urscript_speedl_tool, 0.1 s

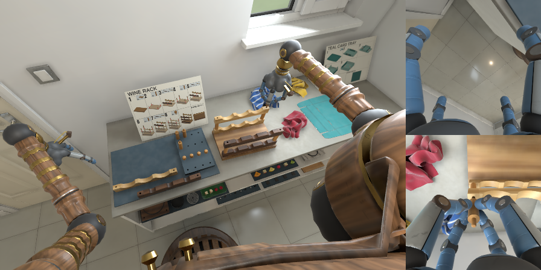R 359 720 707, 0 100 -1, -87 0 50, 14, tips 0 -17 177, 17 0 178, 0 17 178, -17 0 178. L -640 816 356, 0 100 0, 95 0 30, 195, tips 0 110 179, 110 0 179, 0 -110 179, -110 0 179. Base. Head -18 56. Camera 941, 0 83 55, 100 0 0

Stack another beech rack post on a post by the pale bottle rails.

speedl(in_tool([-0.003, 0.001, 0.014, 0.00, 0.00, 0.00]), a=5) # right
rq_move(255) # right
set_thumb([0.000, 0.000, 0.000]) # right
set_index([0.000, 0.010, 0.000]) # right
set_middle([-0.010, -0.001, 0.000]) # right
set_ring([-0.010, -0.011, 0.000]) # right
speedl(in_tool([0.000, 0.000, 0.000, 0.00, 0.00, 0.00]), a=5) # left
rq_move(0) # left
set_thumb([0.000, 0.000, 0.000]) # left
set_index([0.000, 0.000, 0.000]) # left
set_middle([0.000, 0.000, 0.000]) # left
set_ring([0.000, 0.000, 0.000]) # left
set_base([0.000, 0.000, 0.00])
set_head([0.00, 0.00])
